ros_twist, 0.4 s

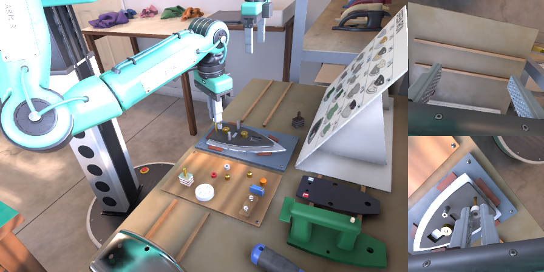R 416 -194 878, 0 1 -100, -64 77 1, 12. L 515 44 987, -1 0 -100, 33 94 0, 91. Base. Camera 528 -794 1254, -20 79 -58, 98 17 -11

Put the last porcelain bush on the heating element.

right_twist: {linear: {x: 0.000, y: -0.002, z: -0.040}, angular: {x: -0.02, y: -0.01, z: 0.00}}
right_gripper: {position: 0.010}
left_twist: {linear: {x: 0.000, y: 0.000, z: 0.000}, angular: {x: 0.00, y: 0.00, z: 0.00}}
left_gripper: {position: 0.091}
cmd_vel: {linear: {x: 0.000, y: 0.000}, angular: {z: 0.000}}
